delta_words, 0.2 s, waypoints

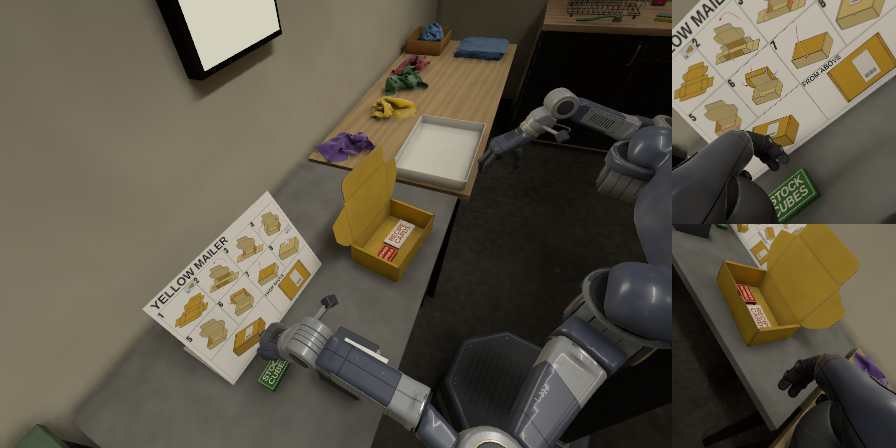R 461 649 805, 0 100 0, -100 0 0, 67, tips 16 6 124, 24 87 125, 7 87 125, -10 40 66, -22 39 59. L -175 739 295, 1 100 0, 85 -1 -52, 74, tips 15 -2 125, 24 -91 126, 7 -91 126, -10 -41 66, -22 -39 60. Base. Camera 834, -6 72 69, 100 8 0

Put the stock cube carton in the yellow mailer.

R right 0 open 1t500499500m500500500l500500500 L left 34 down 17 near 7 ccw 4 open 1i500500500m500500500r500500499l500500500 B500500500
